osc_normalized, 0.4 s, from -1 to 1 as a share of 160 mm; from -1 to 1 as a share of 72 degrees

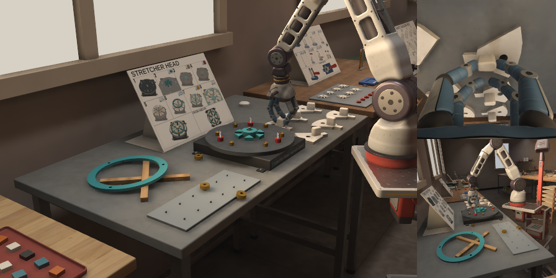R 611 -317 40, -9 -14 -99, 81 -59 1, 28, tips 18 -21 147, 18 23 147, -18 11 144, -18 -12 144. Base. Camera 771 1427 584, 7 -94 -34, -100 -7 -2

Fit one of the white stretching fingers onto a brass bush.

[0.001, -0.001, 0.016, 0.000, 0.000, 0.000, 0.81, 0.000, 0.046, -0.022, 0.000, -0.066, -0.040, 0.000, -0.051, -0.026, 0.000, 0.050, -0.028, 0.000, 0.000, 0.000]
